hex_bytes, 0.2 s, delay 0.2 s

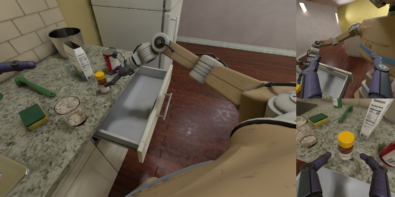R -195 384 486, -81 59 3, 4 0 100, 75, tips 0 -46 146, 0 46 147. L -238 147 146, 98 15 15, 13 13 -98, 126, tips 0 75 146, 0 -74 147. Camera 1517, 0 74 68, 100 0 0

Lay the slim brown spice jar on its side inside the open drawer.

7FF805840800800800662800800800800800800800800801800800800000800800800800800800
